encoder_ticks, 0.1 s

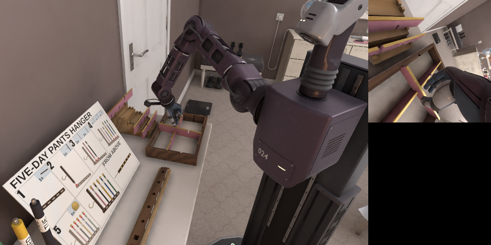R joints 7 116 -72 105 96 -53 118, 98 -533 848, -12 40 -91, -65 -72 -23, 15, tips 13 26 104, 20 53 105, 6 54 105, -8 34 56, -18 33 50. Torso joints 645. Base. Camera 585 283 1467, -46 -70 -54, -85 52 6
2124,3367,1228,3245,3144,1445,3390,15,13,26,104,20,53,105,6,54,105,-8,34,56,-18,33,50,645,0,0,2048

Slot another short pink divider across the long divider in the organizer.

2124,3367,1227,3245,3143,1446,3391,9,13,30,104,20,48,105,6,49,105,-9,33,55,-18,32,50,645,0,0,2048
